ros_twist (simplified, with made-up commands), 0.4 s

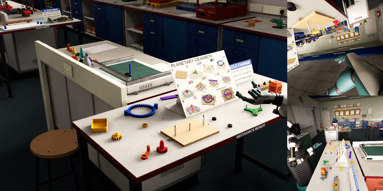R 407 -255 240, 76 -43 48, 59 76 -27, 96, tips 15 -12 123, 24 105 124, 6 106 125, -10 40 66, -21 39 60. Base. Camera 455 1433 885, 26 -89 -38, -96 -26 -3

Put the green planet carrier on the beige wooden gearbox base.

twist: {linear: {x: -0.101, y: -0.200, z: -0.171}, angular: {x: 1.64, y: 0.00, z: -0.74}}
gripper: {position: 0.096}
thumb: {thumb_x: 0.000, thumb_y: 0.000, thumb_z: 0.000}
index: {index_x: 0.000, index_y: 0.000, index_z: 0.000}
middle: {middle_x: 0.000, middle_y: 0.000, middle_z: 0.000}
ring: {ring_x: 0.000, ring_y: 0.000, ring_z: 0.000}
little: {little_x: 0.000, little_y: 0.000, little_z: 0.000}
cmd_vel: {linear: {x: 0.000, y: 0.000}, angular: {z: 0.000}}
